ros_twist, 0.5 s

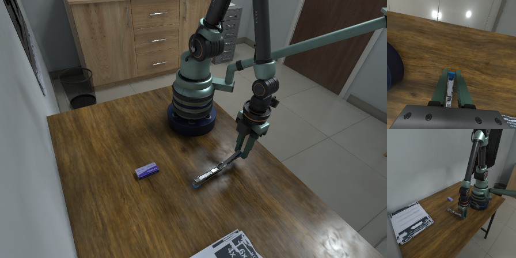R 141 191 40, -3 -4 -100, 64 77 -5, 19. Camera 654 137 552, -73 -14 -66, -24 97 6

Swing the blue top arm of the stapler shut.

twist: {linear: {x: 0.055, y: -0.116, z: 0.105}, angular: {x: -0.04, y: 0.22, z: 0.58}}
gripper: {position: 0.017}
